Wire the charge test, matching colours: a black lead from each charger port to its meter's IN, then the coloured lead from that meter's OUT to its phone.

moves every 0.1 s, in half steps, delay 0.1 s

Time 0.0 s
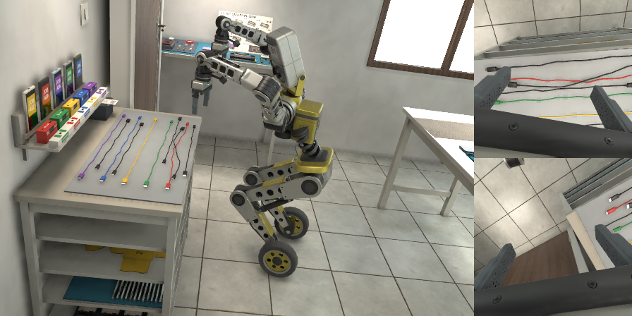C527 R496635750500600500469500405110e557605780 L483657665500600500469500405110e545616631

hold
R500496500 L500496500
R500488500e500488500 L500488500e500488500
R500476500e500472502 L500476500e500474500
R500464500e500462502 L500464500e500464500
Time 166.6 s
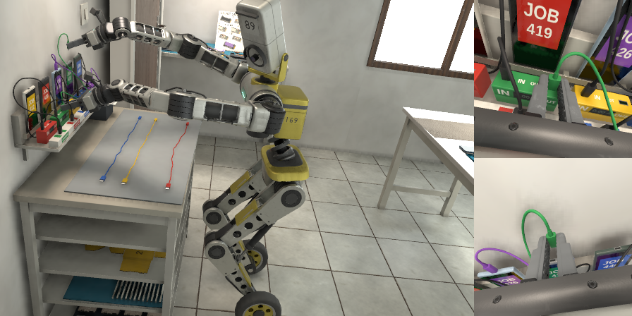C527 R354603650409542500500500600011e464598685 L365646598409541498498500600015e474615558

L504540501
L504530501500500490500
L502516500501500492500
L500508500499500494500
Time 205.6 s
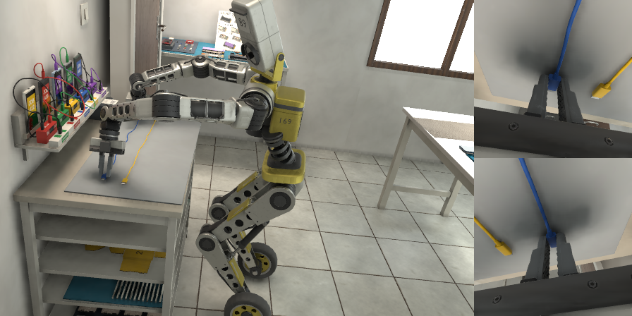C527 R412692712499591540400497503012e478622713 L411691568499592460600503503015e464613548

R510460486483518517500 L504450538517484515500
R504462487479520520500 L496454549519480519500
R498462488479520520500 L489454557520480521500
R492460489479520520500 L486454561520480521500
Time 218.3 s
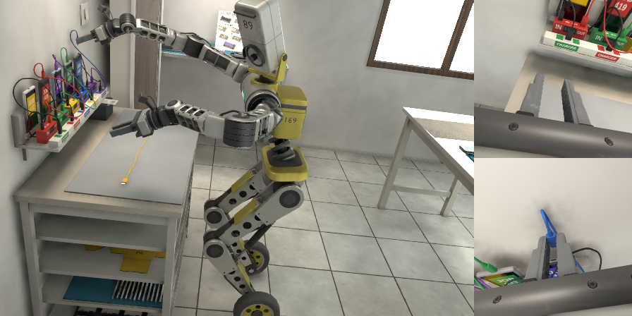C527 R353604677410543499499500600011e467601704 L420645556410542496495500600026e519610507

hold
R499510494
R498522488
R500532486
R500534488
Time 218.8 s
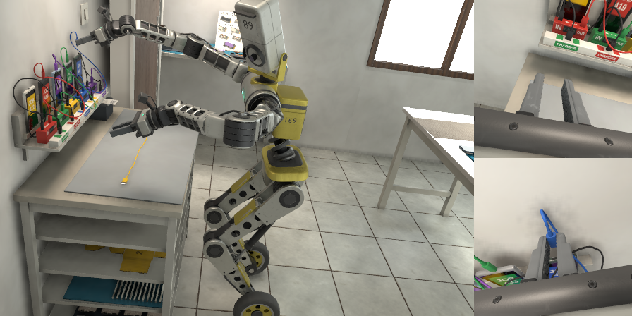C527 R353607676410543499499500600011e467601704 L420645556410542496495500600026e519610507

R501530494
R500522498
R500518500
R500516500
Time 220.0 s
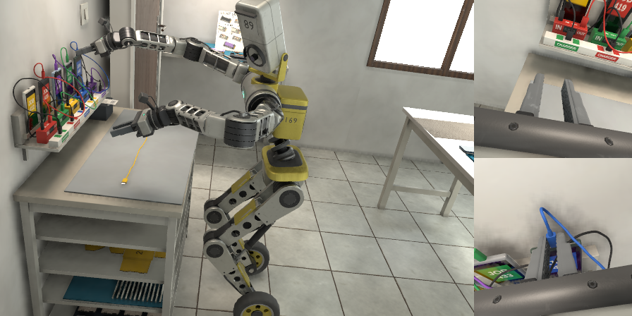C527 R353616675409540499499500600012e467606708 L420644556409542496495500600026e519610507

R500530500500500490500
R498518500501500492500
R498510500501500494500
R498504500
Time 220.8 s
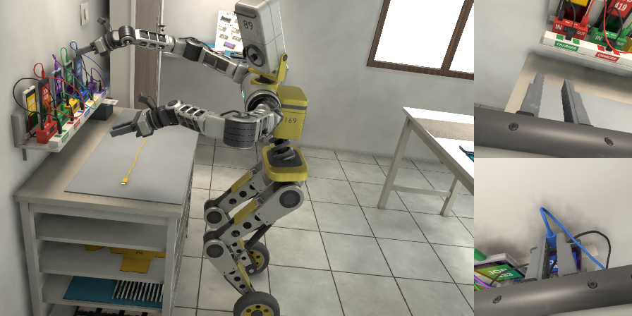C527 R353616675410543499499500600012e466605707 L420645556410542496495500600026e519610507

hold
R498506500
R498510500
R500518500
R500528500499500496500
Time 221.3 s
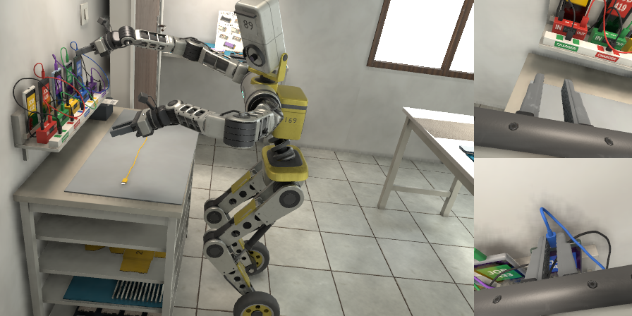C527 R353616675409541499499500600012e467606707 L420645556409542496495500600026e519610507

R500534500
R500540500501500492500
hold
R500538498
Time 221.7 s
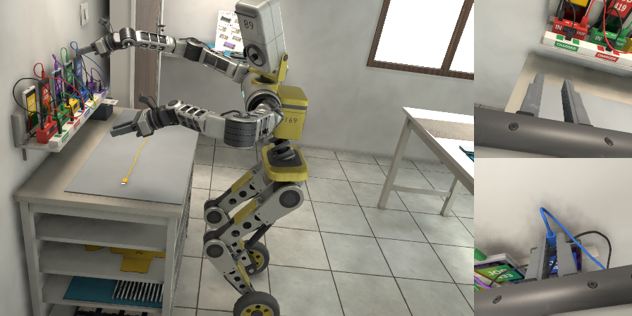C527 R353616675408540499499500600011e467606708 L420644556409542496495500600026e519610507

R498528498500500490500
R498518498501500492500
R498510500501500496500
R498504500
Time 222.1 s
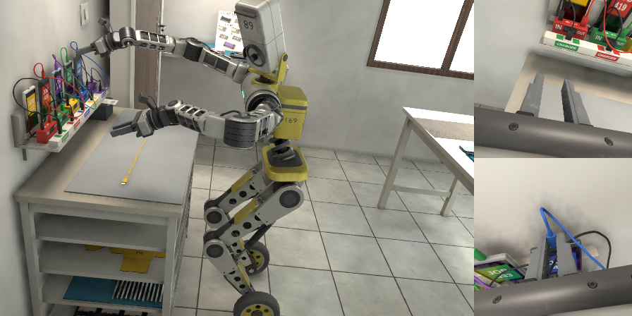C527 R353616675409541499499500600012e467606707 L420645556410542496495500600026e519610507

R498502500500500498500
hold
hold
R498502498500500500511
hold
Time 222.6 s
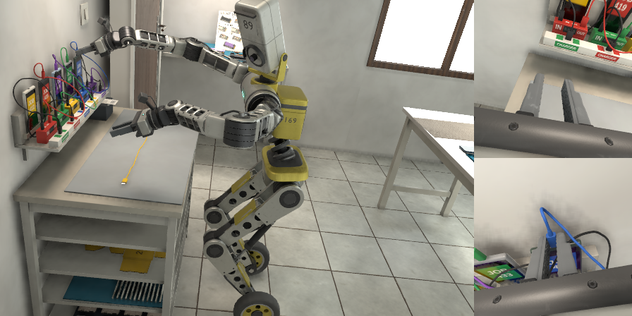C527 R353616675409542499499500600014e466606707 L420645556410542496495500600026e519610507

hold
hold
R504500501 L500504502498502498500
R514496502e509488517 L501506504495504495500
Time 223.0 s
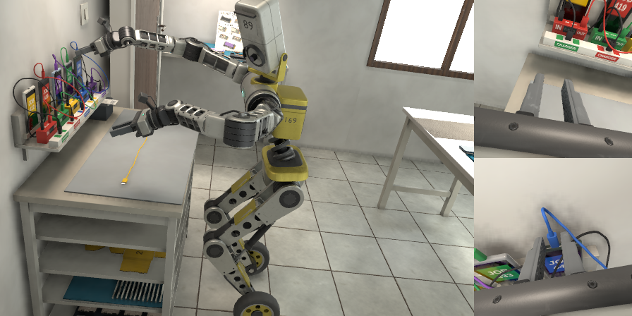C527 R353616674409542499499500600023e466606707 L420645556410542496495500600026e519610507

R529488501500498498500 L501512506492510491500
R545478502503496495500 L503518508485514486500e496504501
R558480504509492490500 L503524508483518483500
R564488509514486485500 L504526510480520479500
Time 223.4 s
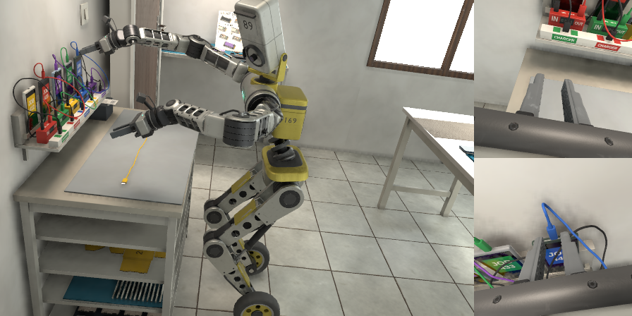C527 R361612675410544498496498600023e471601716 L420648558413550499504509600026e518610507

R567496515517482483500 L504526511480522479500
R570502518521480478500 L504526513480522479500
R571506522522478476500 L506528509480520479500
R569508523523478478500 L506526509478520479500
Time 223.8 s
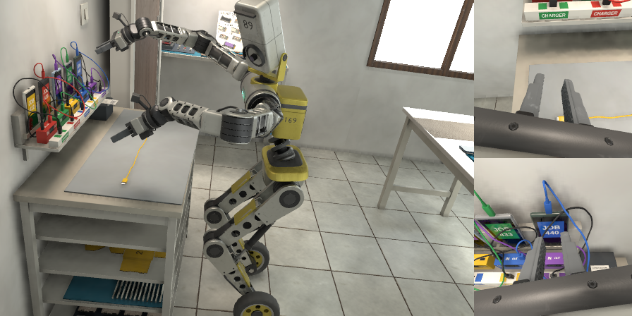C527 R374612678417555494484487598023e476599724 L421653560422562504521520596026e516607509

R565516523523478478500 L504526510479520481500
R561524524522478476500 L504526510480522479500e478494512
R553538523520478476500 L505526507480522479500e479502510
R543550523521478478500 L505526507480520479500e476500512
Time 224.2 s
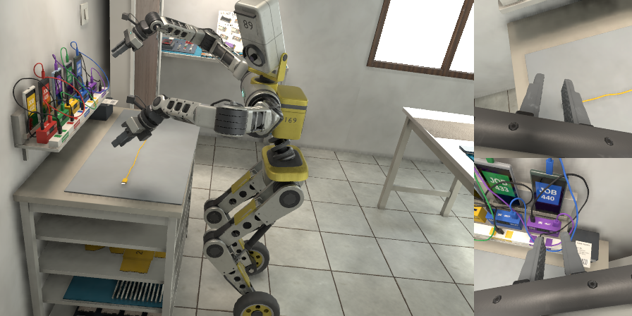C527 R389615683428569491465475590023e482598731 L422659562433574505539530587026e511604511

R537560526523478478500 L506526509480520479500
R535564526522478476500 L506526509480522479500
R535564525522480476500 L505526507480522479500
R533564525523480478500 L505526507481520481500
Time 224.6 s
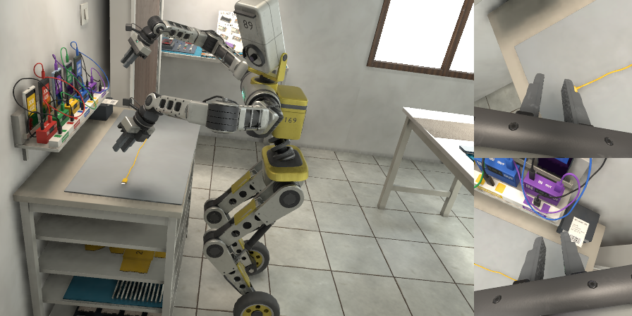C527 R399629689445583494444468576023e484601736 L424665564448586503560534572026e504603516

R535564525521478478500e506508509 L507526507479520481500
R535564526521478478500 L507524507478520479500
R535562526521480478500 L505524505480520479500
R535562526523480478500 L505524505480520479500
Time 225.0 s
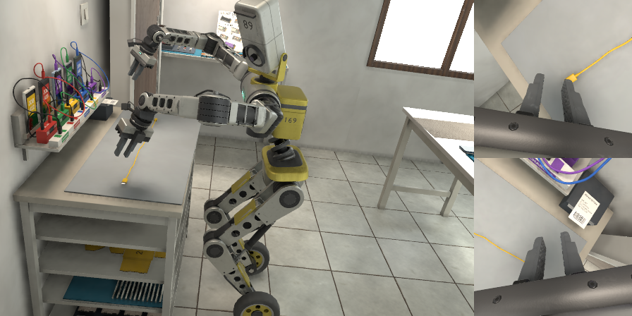C527 R406643695460592500427468560023e485604738 L425671566462592495576534556026e497601522

R535562526523478478500 L505524505480522479500
R533560529523480478500 L505522505481522481500
R533560529521480478500 L507524503481520481500
R535560526521478478500 L506524499480520479500
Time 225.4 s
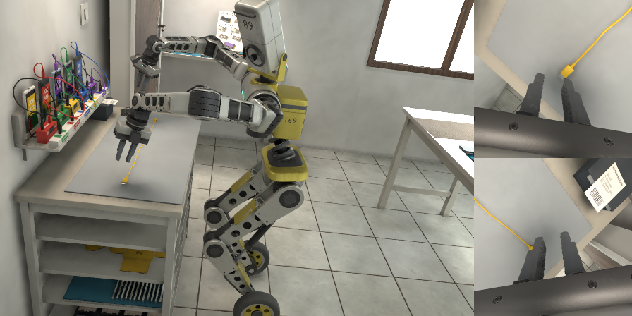C527 R413655700473596510415471544023e485606739 L426675567474596488587529540026e491601527

R535560526523478478500 L504524499480520479500
R533560527523480478500 L504524499478520479500
R533560527521480478500e493508495 L504522497478520479500
R531560527521480478500 L504522497481522481500
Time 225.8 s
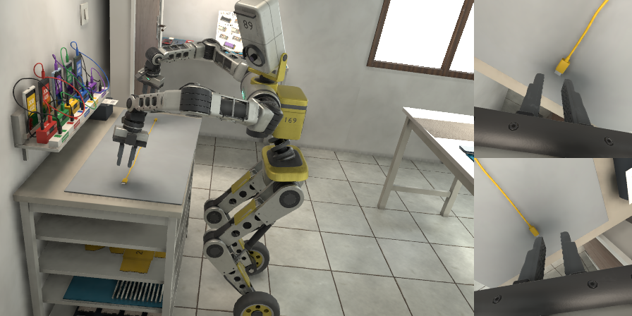C527 R422671707488596524404483523023e484610738 L427681566488596474597517519026e483602537

R526558524521480478500 L504522497481520481500
R524558520521480480500 L504522497481520481500e477520530
R519550517517482483500 L502518500485516484500e481524521
R514534512512488488500 L502512500490510490500
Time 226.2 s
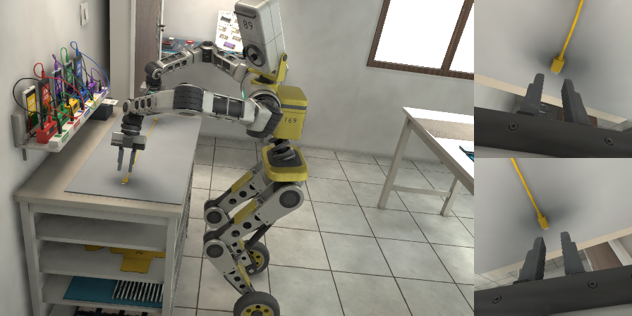C527 R427682712497593537400494508023e482613737 L428685566496593462600506504026e479605542

R507518507507494495500 L502506500493506495500
hold
hold
hold
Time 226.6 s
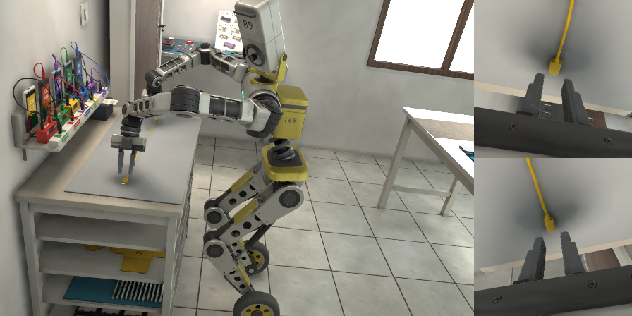C527 R429687714501591543400500502023e480614735 L428687566499591458600501498026e477607545

hold
R500508500 L500508500
R502518500500498500500 L500518500502498498500
R502526500 L500526500
R502528500 L500528500
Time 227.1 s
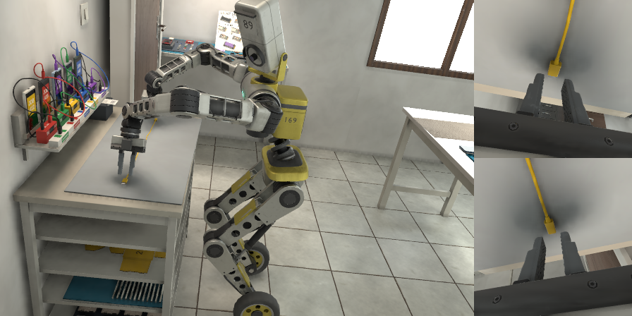C527 R429690713500591542400500501023e480616735 L428690566500591458600500499026e477609545

R502524500 L498524500
R500518498 L500518500
R500512500 L500510500
L500506500
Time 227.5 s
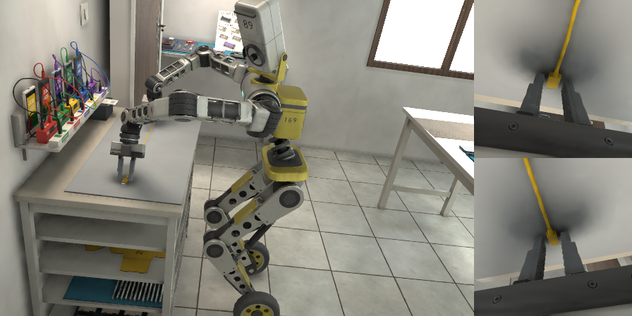C527 R429694713500591542400500501023e479617735 L428694566500591458600500499026e476611546

hold
hold
R500502500500498498478 L500502500500498500474
hold
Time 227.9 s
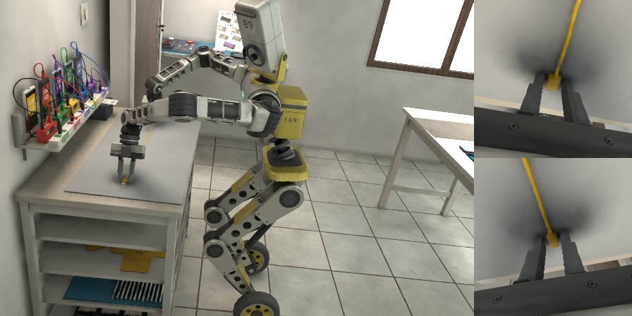C527 R429695713500591542400500500021e479617734 L428695566500591458600500500015e476612546

R500502500500500500500
hold
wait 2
R502494498 L498492502
R501484494498502502500 L499480506503498504500
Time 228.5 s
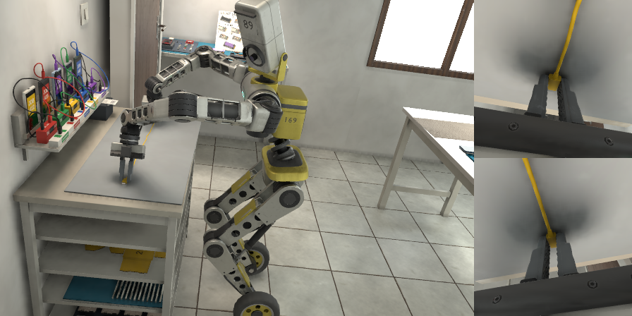C527 R429695713500591542400500500012e479617734 L428695566500591458600500500015e476612546

R498468488491508508500 L496462515508494509500
R495458485486512513500 L494452523512488512500
R493456481483518517500 L487450531517482515500
R488458476481520519500 L478452536519480519500
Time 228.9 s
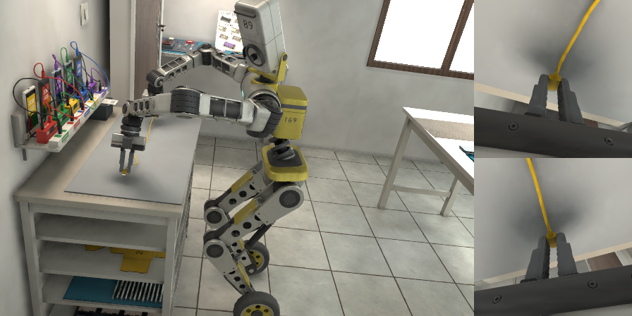C527 R428686710495594534401491510012e482615738 L427685571495594466599508509015e478607543

R483460474479520520500 L473454541520480521500
R481460475479520520500 L471454544522480521500
R481460475479520520500 L471454542522480521500
R481460473479520520500 L471456542522478521500
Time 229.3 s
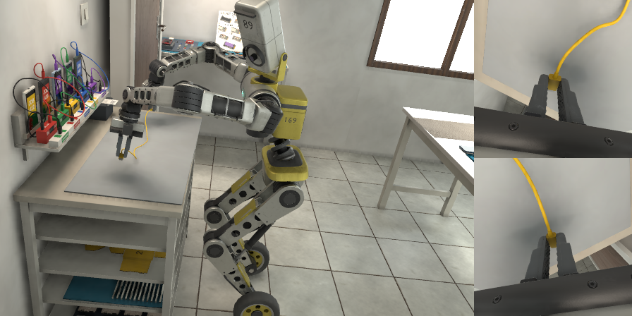C527 R425677704485597520406479527012e486613741 L420674580484597480594521527015e479603543

R479460473479522522500 L471456542522478521500
R480460475479522522500 L469454544520480521500e503480508
R480458475479520520500 L469454542520480521500
R480458475479520520500 L471454542522480521500
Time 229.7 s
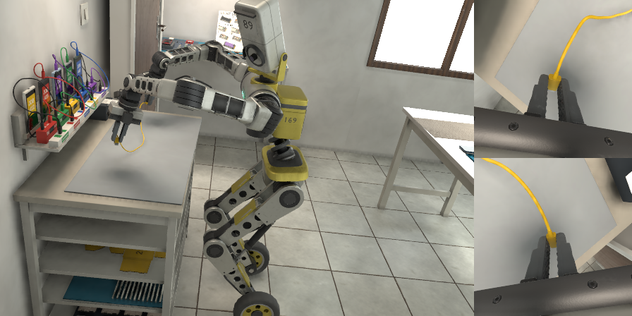C527 R420668698472596508416471546012e488612743 L414665589471595491584529546015e480600544

R480460475479520522500e511488506 L471452542522480523500
R480458475479520522500 L471452544520480523500
R480456477479520520500 L469452542520480521500
R480458475479520520500 L468452540522478521500
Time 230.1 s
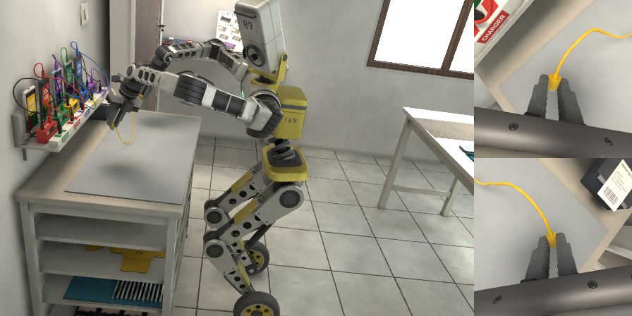C527 R416660694459591500428467561012e490610744 L408655598458591499572534561015e480598545

R480458475479520522500 L471452542522478521500
R480456477479520522500 L471452542522480521500
R480456477479520522500 L468452540520480521500
R480456477479520522500 L470452540520480521500
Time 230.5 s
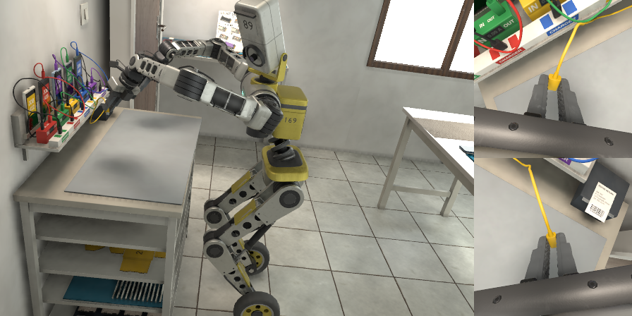C527 R411649688442581493446469578012e491609745 L400643608442581506553532579015e479594550

R480456477479520520500 L470452540522480523500
R480456477479520520500 L468454536522478523500e497484529
R480456477479520522500 L461462531520478521500e496488533
R480456479479522522500 L454472528520480521500
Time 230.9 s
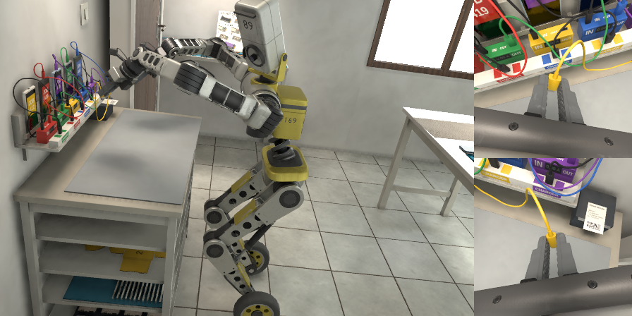C527 R407640683431572491462474589012e491608744 L394634615430571508536526589015e479592555

R480454479477522520500 L445486522522480521500
R480456479479520520500 L436496515522480521500
R482456479479520522500e487488486 L433498513522480523500
R482456481479520522500 L435498513520480523500
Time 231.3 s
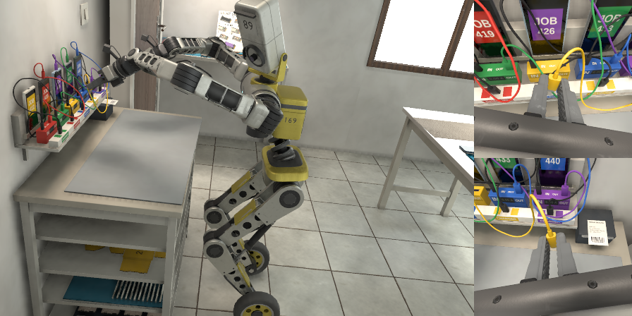C527 R402629678418556493483486598012e488607741 L379631620417556506516514598015e475596565

R482456481479520520500 L437500511520480521500
R483460483481518518500 L441500510518480519500
R488470488486514515500 L457500507513486514500
R493480493491510510500 L472500505510492509500
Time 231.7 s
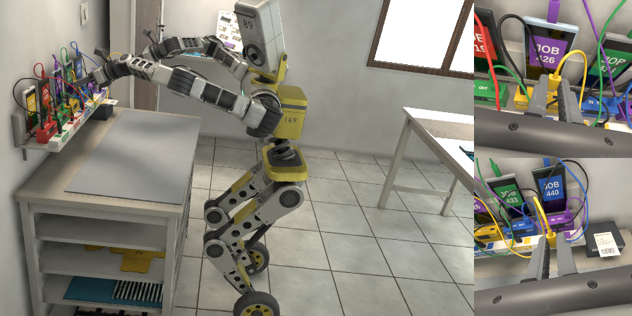C527 R399620674410544498497499600012e484605738 L367631622410544500501502600015e471603576

L486500500505496505500
hold
hold
R500500500
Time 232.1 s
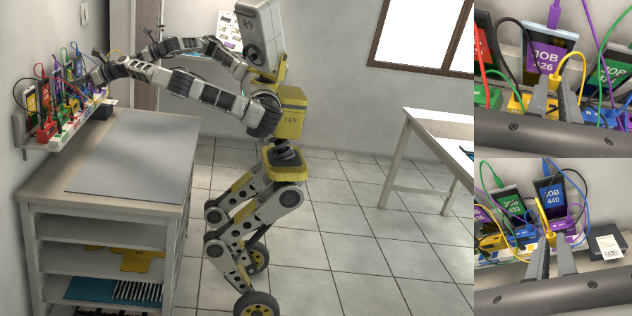C527 R399619674409543499499500600012e484605737 L365631622409542500500500600015e471604577

hold
L500502500
L499512504500498500500
L496526511
L496538515500498500500
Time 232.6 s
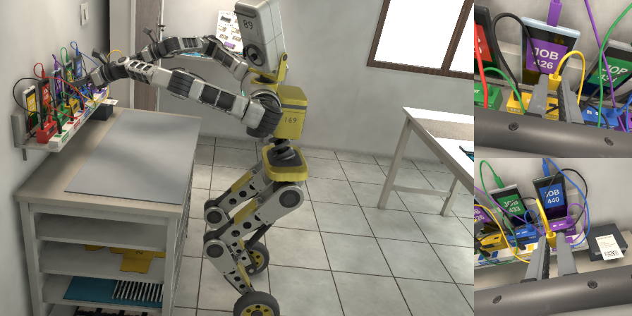C527 R399619674410543499499500600012e484605737 L364634623409542499499500600015e471606579

L496542515
L497534509
L499526504
L502518502
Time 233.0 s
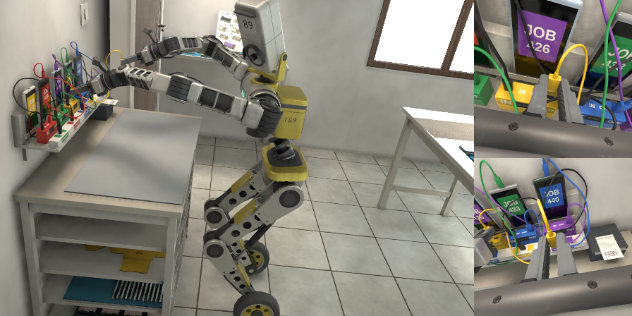C527 R399619674410543499499500600012e484605737 L364641625409542498498500600015e470610581

L507514503500500498500
L509508505
L511504506
L512502508
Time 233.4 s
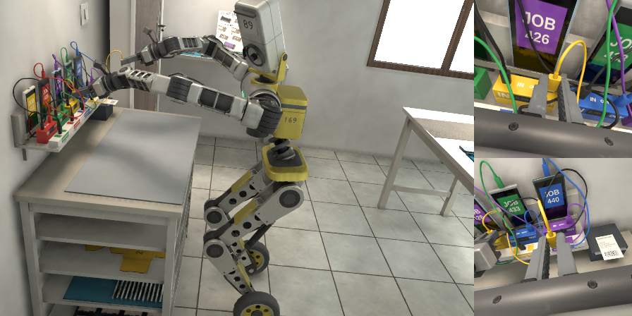C527 R399619674410543499499500600012e484605737 L366643627409542498498500600015e470610581

L509500507
L501500504
L492500499
L489502496
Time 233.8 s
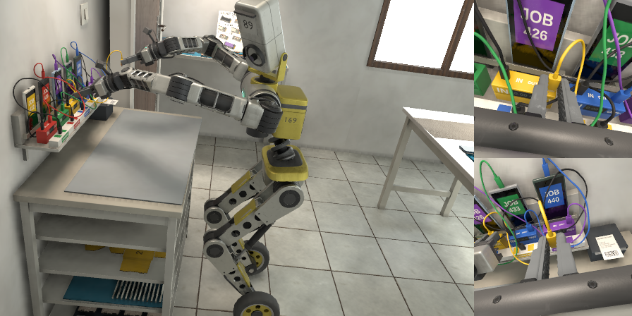C527 R399619674410543499499500600012e484605737 L366643627409542498498500600015e470610581

L491504493
L494506489
L498508488
L500510488
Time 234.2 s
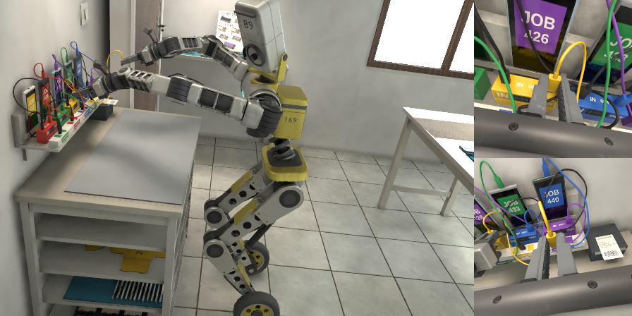C527 R399619674409542499499500600012e484605737 L365643626409542499499500600015e470611581

L501510492
L499512496
L500518500
L500526500499498496500
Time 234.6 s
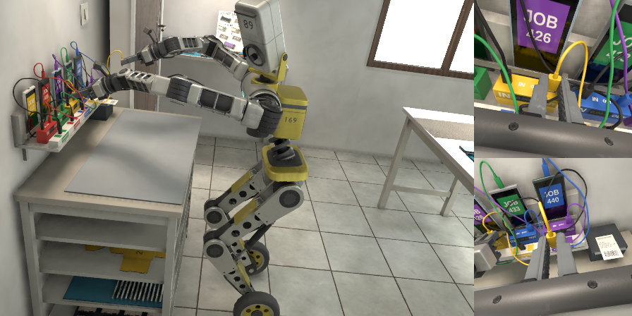C527 R399619674409542499499500600012e484605737 L365644626409541499499500600015e470611580

L502536500501498494500
L504542499501500492500
L504546499
L504544499500500490500
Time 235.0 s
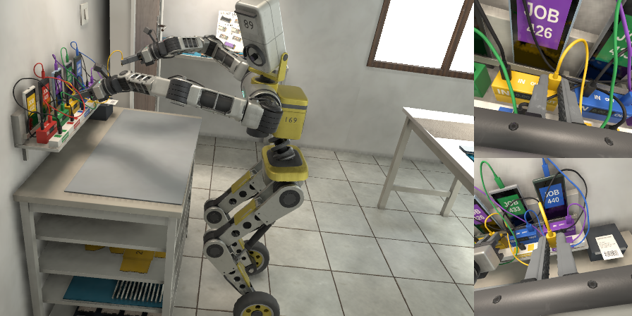C527 R399619674409542499499500600012e484605737 L365646626409541498498500600015e469613581

L504542499
R496504501500500500500 L504530499501500492500e499498504
L502518500499500494500e501496504
R496500499 L500508500
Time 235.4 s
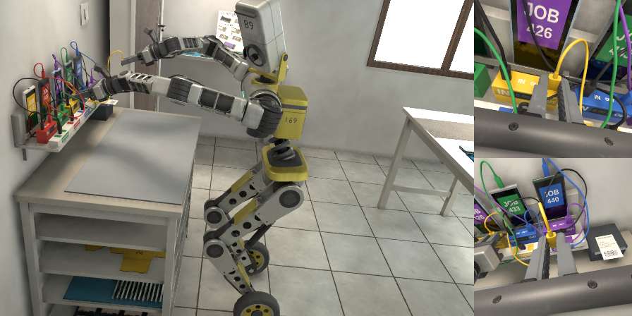C527 R399619674409542499499500600012e484606737 L365646626409541498498500600015e470612582

L500502500499500496500
L500500500
L500500500500500500500
hold
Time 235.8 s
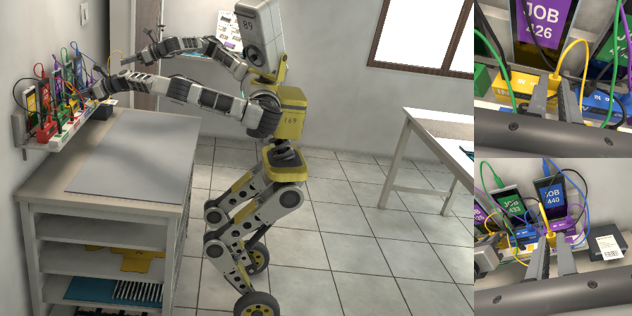C527 R399619674409542499499500600012e484606737 L365646626409542498498500600015e470611582

hold
L500500500500500500511
hold
hold
hold
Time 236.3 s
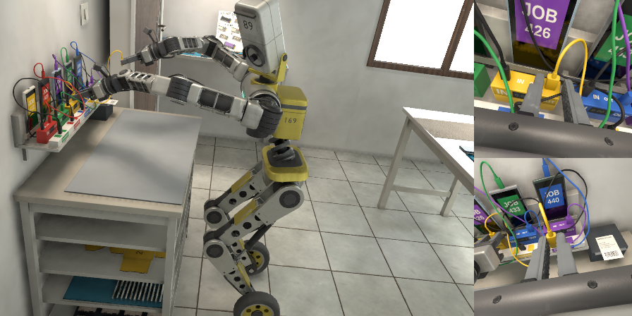C527 R399619674409542499499500600012e484606737 L365645626409542498498500600026e470611582

R500500502500502500500 L502500498
R502496510500506500500 L508496499
R503488518500512500500 L520492499
R505478532500522500500 L538484498
R509472543500530500500e503476495 L555478501500502500500
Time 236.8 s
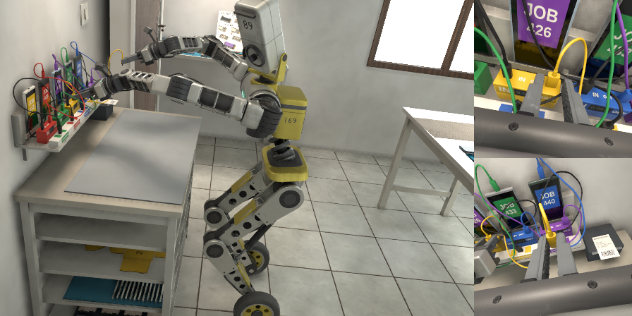C527 R399618676409542503503500600012e484605737 L367645626409542498498500600026e470610580

R511468551500534500500 L573480502500506500500
R511466555500538500500 L585488502500508500500
R513466555500538500500 L591496497500508500500e519464442
R513466555500538500500 L589502485500508500500e522468439
